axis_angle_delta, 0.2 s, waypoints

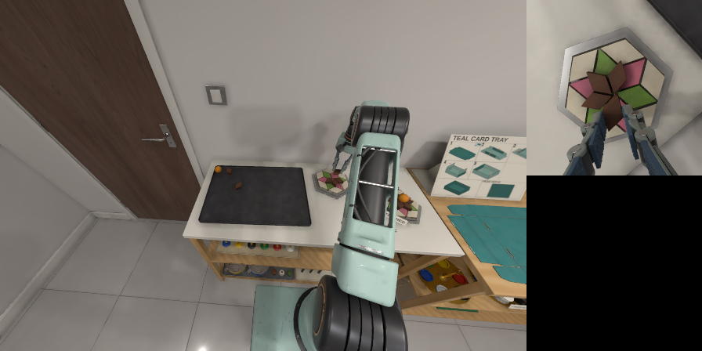R 651 -200 95, 0 0 -100, 50 86 -1, 25. Base. Camera 0 140 714, 68 4 -73, 6 -100 0

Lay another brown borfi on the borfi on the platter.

position: 0.5 -1.2 -0.8; rotation: -0.16 -0.01 0.99 3.0; gripper: 2.3
base: 0.0 0.0 0.0
